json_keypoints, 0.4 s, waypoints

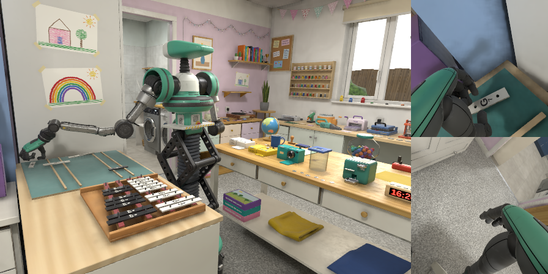R 316 -242 64, -24 -14 -96, 97 1 -24, 96, tips 15 -12 123, 21 106 124, 4 106 125, -13 107 122, -28 104 102. L 329 754 32, 21 -7 -98, -37 -93 -1, 17, tips 17 -25 106, 17 -69 108, 6 -43 74, -10 -40 66, -22 -39 60. Base. Camera -1146 1140 442, 64 -74 -20, -75 -66 3
{"right": {"points": [344.4, -225.0, 179.2, 259.7, -242.7, 77.8, 372.3, -241.3, 49.9], "thumb": [15.0, -12.1, 123.1], "index": [21.1, 105.7, 124.2], "middle": [4.0, 106.3, 125.3], "ring": [-12.5, 106.7, 121.6], "little": [-28.1, 104.4, 102.2]}, "left": {"points": [304.2, 762.0, 148.8, 322.6, 736.6, 31.5, 336.1, 770.6, 32.0], "thumb": [16.8, -24.7, 106.1], "index": [17.0, -69.2, 107.5], "middle": [6.1, -43.3, 74.1], "ring": [-10.0, -40.0, 66.2], "little": [-21.6, -39.3, 59.7]}, "base": [0.0, 0.0, 0.000]}

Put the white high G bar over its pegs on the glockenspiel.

{"right": {"points": [344.3, -225.0, 179.4, 259.6, -242.6, 78.0, 372.2, -241.2, 50.1], "thumb": [14.9, -12.0, 123.1]}, "left": {"points": [318.1, 767.6, 119.7, 335.3, 742.1, 2.2, 349.2, 776.1, 2.6], "thumb": [16.8, -25.6, 106.1], "index": [17.1, -68.3, 107.5], "middle": [6.0, -43.3, 74.1], "ring": [-10.0, -40.0, 66.3], "little": [-21.4, -39.4, 59.8]}}
